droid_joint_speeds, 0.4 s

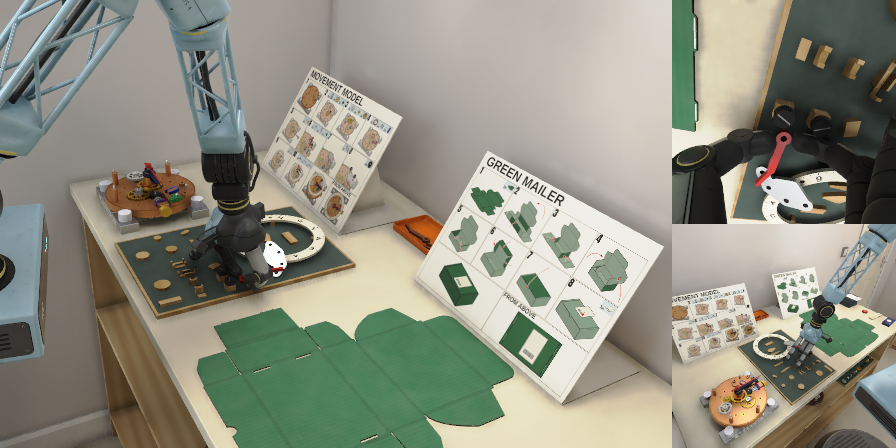R joints 11 34 34 134 -57 16 -45, 526 175 18, 11 12 -99, -45 89 5, 16, tips 0 -21 158, 30 122 159, 0 19 160, -30 125 157. Torso joints 523. Base. Camera 290 -1028 804, 29 83 -47, 95 -31 5

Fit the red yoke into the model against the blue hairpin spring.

[0.00, 0.00, 0.00, 0.00, 0.00, 0.00, 0.00, 0.94, 0.000, 0.013, -0.001, 0.000, 0.000, 0.000, 0.000, -0.013, -0.001, 0.000, 0.000, 0.000, 0.000, 0.000, 0.000, 0.000]
